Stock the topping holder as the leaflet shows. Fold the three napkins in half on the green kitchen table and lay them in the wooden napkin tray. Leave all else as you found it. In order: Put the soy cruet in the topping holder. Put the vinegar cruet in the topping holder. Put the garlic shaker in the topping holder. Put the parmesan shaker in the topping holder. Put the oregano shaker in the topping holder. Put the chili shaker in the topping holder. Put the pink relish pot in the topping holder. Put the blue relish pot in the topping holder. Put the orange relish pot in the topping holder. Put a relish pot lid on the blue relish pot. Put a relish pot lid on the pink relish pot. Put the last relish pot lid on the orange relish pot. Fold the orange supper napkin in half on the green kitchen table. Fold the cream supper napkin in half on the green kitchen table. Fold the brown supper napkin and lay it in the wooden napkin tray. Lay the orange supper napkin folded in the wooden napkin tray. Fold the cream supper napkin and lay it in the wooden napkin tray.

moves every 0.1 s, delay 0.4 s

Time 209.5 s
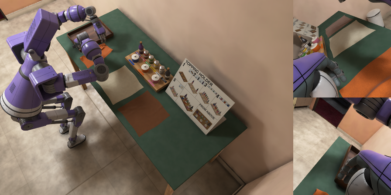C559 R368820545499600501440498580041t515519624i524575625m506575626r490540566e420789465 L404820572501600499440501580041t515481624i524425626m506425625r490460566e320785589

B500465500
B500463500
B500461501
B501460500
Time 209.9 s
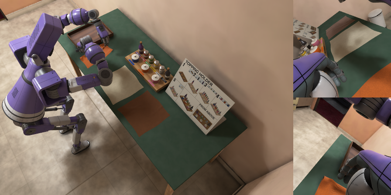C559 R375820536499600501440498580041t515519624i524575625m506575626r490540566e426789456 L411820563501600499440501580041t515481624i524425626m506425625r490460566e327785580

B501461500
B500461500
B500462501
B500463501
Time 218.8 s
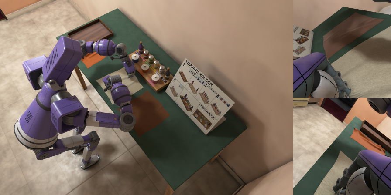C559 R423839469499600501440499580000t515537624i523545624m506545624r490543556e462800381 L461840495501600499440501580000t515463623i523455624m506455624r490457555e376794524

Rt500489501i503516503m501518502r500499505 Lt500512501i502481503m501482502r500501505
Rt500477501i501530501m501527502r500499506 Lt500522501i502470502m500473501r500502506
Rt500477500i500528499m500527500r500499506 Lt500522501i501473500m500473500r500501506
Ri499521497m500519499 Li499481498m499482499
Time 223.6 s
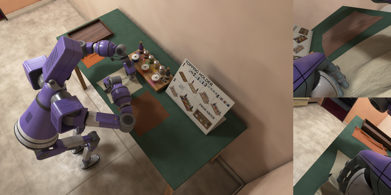C559 R424842469500600501440499580019t515524623i523565624m506552623r490540563e462801381 L461842495501600499440501580023t515485624i523443625m506451625r490460566e376795524

Rt500506499m500496499 Lt500495500i500503500r500500497
Rt500505499i500496499m500496499r500501498 Lt500494500i500504500
Rt500504499i500495499r500501498 Lt500494499i500504500r500499497
Rt500504499r500501499 Lt500494499
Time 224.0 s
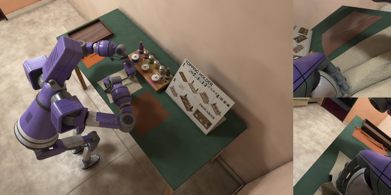C559 R424842469500600501440499580010t515529623i523560624m506547623r490541559e462801381 L461843495501600499440501580005t516472623i523448624m506456623r490460562e376796524

Rt500505499i500497500m499497499r500501499 Lt500493498i499503499r500499498
Lr500499499
Lr500499499
Rt500505499i499498500 Lr500499499
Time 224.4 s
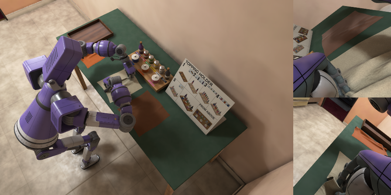C559 R423843469499600501440499580002t515533623i523555624m506545624r490542556e461801381 L461842495501600499440501580000t516469623i523453624m506457623r490459558e376795524

hold
Rt500505499
Rt500506499i500498499
hold
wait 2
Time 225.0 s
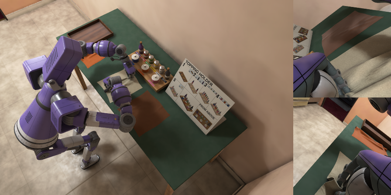C559 R423842469499600501440499580000t516534623i523552624m506545624r490543556e461801381 L461842495501600499440501580000t516469623i523453624m506457624r490457556e376795524

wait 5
R501495499 L501495499
R501490499 L502489499
R501485499 L502485498
R501484498 L502485498
R502484498 L502484498
R502483498 L502482498
R502482497 L502481497
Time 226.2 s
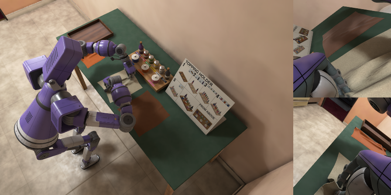C559 R424840469500600501440499580000t516535623i523551624m506545625r490543556e462800381 L461840494501600499440501580000t516469623i523453624m506457624r490457556e376795524

R503481496 L503481496
R503481495 L504481495e505487498
R504481494 L505481494e506486497
R505481494 L505481493
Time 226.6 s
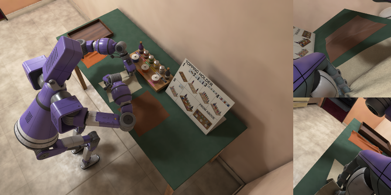C559 R424832468500600501440499580000t516535623i523551623m506545625r490543556e463796380 L462832493501600499440501580000t516469623i523453624m506457624r490457556e378790524

R506482493 L505482493
R506483493e501489492 L505483493
R505484493 L505484493
R505485493 L505484493
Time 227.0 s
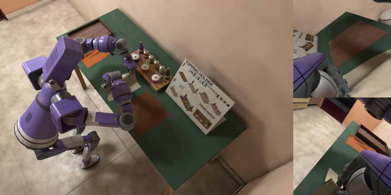C559 R426825466500600501440499580000t516535623i523551623m506545625r490543556e463794379 L463825492501600499440501580000t515469623i523453624m506457624r490457556e379786523

R505486493 L505486494
R504486494 L505487495
R503488495 L504488495
R502493497 L502492496
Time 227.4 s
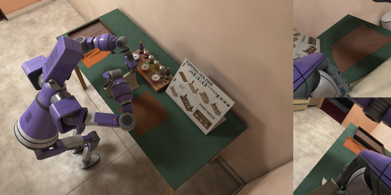C559 R428818463500600501440499580000t516535623i523551623m506545625r490543556e463789377 L466818489501600499440501580000t515469623i523453624m506457624r490457556e382782521

R501498499
L500500500
hold
hold
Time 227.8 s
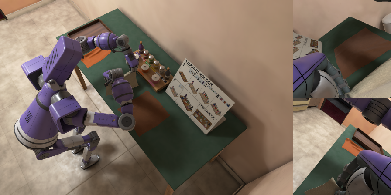C559 R430812461500600501440499580000t516535623i523551623m506545625r490543556e463787375 L468812486501600499440501580000t516469623i523453624m506457624r490457556e384779518

hold
hold
hold
hold
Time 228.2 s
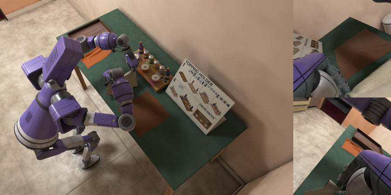C559 R430812460499600501440499580000t516535623i523551623m506545625r490543556e463786374 L468812486501600499440501580000t516469623i523453624m506457624r490457556e385779518

hold
hold
R497502505 L497502504
R494504509 L494504509
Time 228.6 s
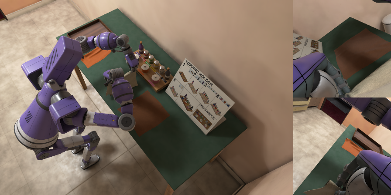C559 R430812460499600501440499580000t516535623i523551623m506545625r490543556e463786374 L468812486501600499440501580000t515469623i523453624m506457624r490457556e385779518

R492506511 L492506512
R492506511 L492507511
R492507511 L492507510
R492508510 L492508511
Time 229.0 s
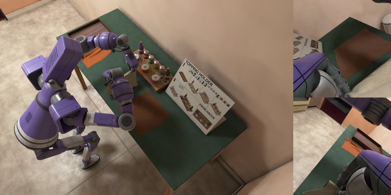C559 R429812462499600501440499580000t516535623i523551623m506545625r490543556e464787375 L467812487501600499440501580000t516469623i523453624m506457624r490457556e384779518

R492510510 L492510511
R492510511 L492511511e490503508
R492511511501500500500e500503510 L492511511
R492512511e500502509 L492511511
